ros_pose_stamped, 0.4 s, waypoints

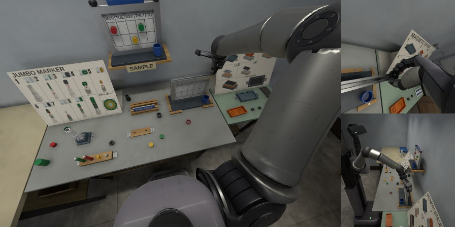R 562 -339 1007, 0 1 -100, 66 -75 -1, 19, tips 13 24 104, 20 55 105, 6 56 105, -8 35 47. Base. Head -12 59. Camera 117 -14 1410, 50 -11 -86, -20 -98 0
pose: {position: {x: 0.5616, y: -0.3395, z: 1.0074}, orientation: {x: -0.935, y: -0.354, z: 0.000, w: 0.005}}
gripper: {position: 0.0190}
thumb: {thumb_x: 0.0132, thumb_y: 0.0239, thumb_z: 0.1043}
index: {index_x: 0.0202, index_y: 0.0553, index_z: 0.1047}
middle: {middle_x: 0.0057, middle_y: 0.0557, middle_z: 0.1052}
ring: {ring_x: -0.0082, ring_y: 0.0355, ring_z: 0.0474}
base: {forward: 0.0000, left: 0.0000, turn_left: 0.000}
head: {pan: -0.206, tilt: 1.028}

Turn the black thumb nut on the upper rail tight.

pose: {position: {x: 0.5625, y: -0.3395, z: 1.0076}, orientation: {x: -0.994, y: 0.106, z: -0.001, w: 0.001}}
gripper: {position: 0.0174}
thumb: {thumb_x: 0.0134, thumb_y: 0.0239, thumb_z: 0.1044}
index: {index_x: 0.0201, index_y: 0.0565, index_z: 0.1046}
middle: {middle_x: 0.0055, middle_y: 0.0569, middle_z: 0.1051}
ring: {ring_x: -0.0082, ring_y: 0.0348, ring_z: 0.0480}
base: {forward: -0.0001, left: 0.0001, turn_left: 0.000}
